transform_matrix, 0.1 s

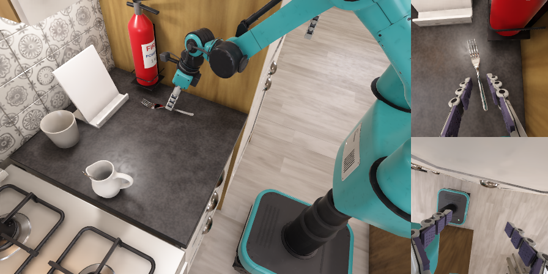R 353 -366 214, 0 0 -100, 0 -100 0, 116. L 707 49 48, 33 6 -94, 18 -98 0, 36. Camera 375 616 661, 20 -60 -78, -91 -40 7
right matrix: 1.000 -0.001 -0.001 0.353 -0.001 -1.000 -0.002 -0.366 -0.001 0.002 -1.000 0.214; gripper: 0.116
left matrix: 0.924 0.184 0.334 0.707 0.174 -0.983 0.063 0.049 0.340 0.000 -0.940 0.048; gripper: 0.036

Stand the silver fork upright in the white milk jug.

right matrix: 1.000 -0.001 0.000 0.353 -0.001 -1.000 -0.002 -0.366 0.000 0.002 -1.000 0.215
left matrix: 0.924 0.183 0.335 0.708 0.172 -0.983 0.061 0.049 0.340 0.001 -0.940 0.042
